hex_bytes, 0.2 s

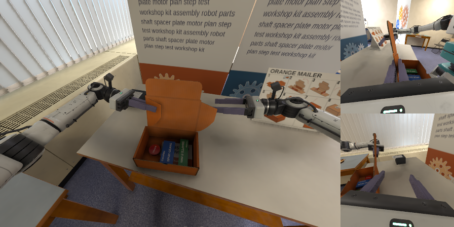R 216 341 409, -88 27 38, 44 22 87, 90. L -70 327 373, 96 20 -20, -15 -23 -96, 8. Base. Head 0 44. Camera 1312, 0 69 72, 100 0 0

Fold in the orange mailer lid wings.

7457518CB8378017FA4B2800800800800800800FFF800800800800800
